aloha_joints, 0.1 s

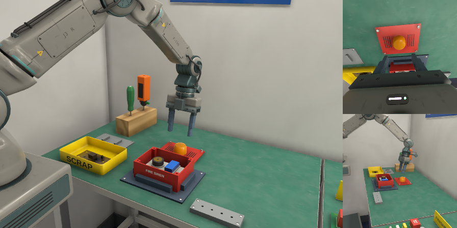R joints 31 49 6 83 -10 59 -15, 551 -264 99, -19 2 -98, -10 -99 0, 65. Torso joints 548. Base. Camera -272 -551 486, 87 34 -35, 38 -93 4
[0.540, 0.852, 0.112, 1.446, -0.172, 1.036, -0.255, 0.59, 0.548, 0.000, 0.000, 0.000]

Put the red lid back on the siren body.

[0.528, 0.884, 0.116, 1.418, -0.198, 1.039, -0.294, 0.59, 0.548, 0.000, 0.000, 0.000]
